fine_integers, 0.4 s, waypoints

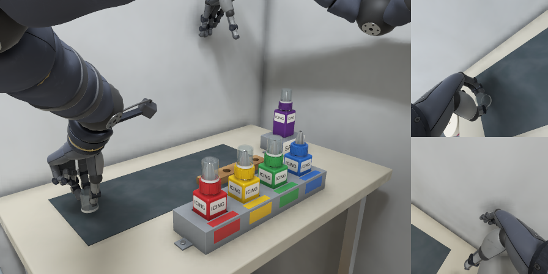R 681 -190 313, 0 0 -100, 100 0 0, 96, tips 15 -12 123, 21 106 124, 4 106 125, -13 107 122, -28 104 102. L 590 253 46, 0 0 -100, -100 0 0, 23, tips 15 -27 124, 24 -66 125, 7 -65 125, -10 -40 62, -21 -39 57. Camera 21 504 374, 67 -66 -34, -70 -72 0
68094,-18964,31347,-22216,-22202,20,9600,1495,-1205,12306,2111,10567,12423,395,10634,12532,-1254,10670,12162,-2815,10437,10222,59038,25270,4566,-22217,22198,51,2327,1537,-2694,12381,2414,-6553,12485,651,-6489,12544,-971,-3999,6216,-2080,-3933,5651

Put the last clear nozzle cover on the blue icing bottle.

68063,-18995,31369,-22223,-22200,8,9600,1492,-1200,12307,2112,10562,12425,393,10631,12533,-1256,10666,12164,-2816,10434,10224,55658,19007,11471,-22212,22213,69,827,1637,-3991,12082,2317,-6050,12384,638,-5677,12245,-971,-3998,5916,-2060,-3937,5364
